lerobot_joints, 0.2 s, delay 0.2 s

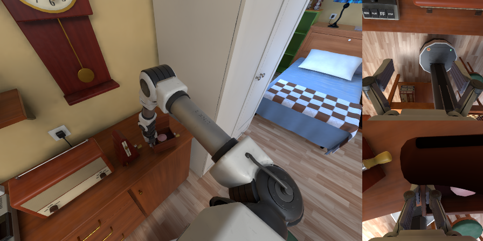R joints 109 5 86 -20 -15 30, 620 -300 70, 14 -7 -99, -28 -96 3, 7. L joints 146 0 98 0 -48 0, 564 247 364, 0 0 -100, 0 -100 0, 96. Torso joints 742. Camera 118 -59 779, 51 -50 -70, -70 -72 0
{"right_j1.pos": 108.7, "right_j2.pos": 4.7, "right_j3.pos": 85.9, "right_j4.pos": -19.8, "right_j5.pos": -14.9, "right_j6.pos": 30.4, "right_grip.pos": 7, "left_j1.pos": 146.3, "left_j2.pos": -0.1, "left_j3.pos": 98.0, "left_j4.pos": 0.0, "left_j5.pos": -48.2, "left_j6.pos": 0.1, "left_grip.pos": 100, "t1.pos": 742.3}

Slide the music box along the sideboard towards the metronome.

{"right_j1.pos": 110.7, "right_j2.pos": -5.3, "right_j3.pos": 92.0, "right_j4.pos": -20.5, "right_j5.pos": -11.9, "right_j6.pos": 40.8, "right_grip.pos": 0, "left_j1.pos": 146.4, "left_j2.pos": 0.0, "left_j3.pos": 98.2, "left_j4.pos": 0.0, "left_j5.pos": -48.0, "left_j6.pos": 0.0, "left_grip.pos": 100, "t1.pos": 742.6}
